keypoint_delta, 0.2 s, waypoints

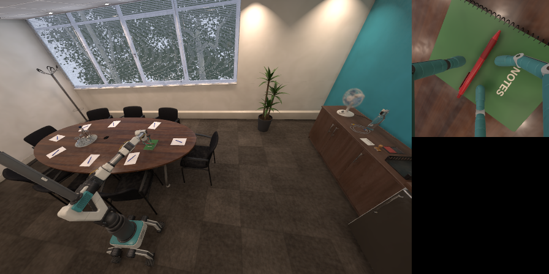R -927 1265 1483, 6 93 37, -16 37 -91, 50, tips 0 -32 199, 27 16 199, -27 16 200. Base. Camera 1298, -6 63 77, 100 9 0

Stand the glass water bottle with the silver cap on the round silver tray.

R489457475509466547503509508t500486500i513507500m487507500 B499500500
